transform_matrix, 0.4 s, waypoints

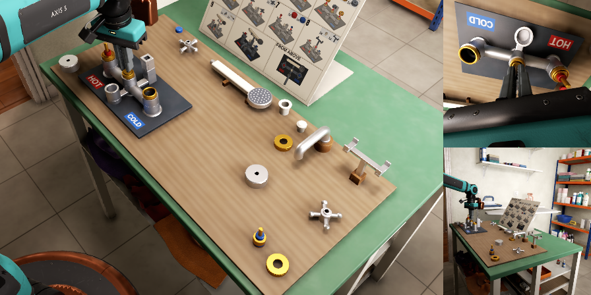R 518 268 106, 0 0 -100, -50 87 0, 5. Camera 198 -506 790, 39 49 -78, 79 -61 1
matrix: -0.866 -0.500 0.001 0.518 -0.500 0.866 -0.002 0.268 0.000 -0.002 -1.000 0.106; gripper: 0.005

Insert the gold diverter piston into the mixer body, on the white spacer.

matrix: -0.866 -0.500 0.002 0.519 -0.500 0.866 -0.002 0.268 -0.001 -0.003 -1.000 0.099; gripper: 0.000
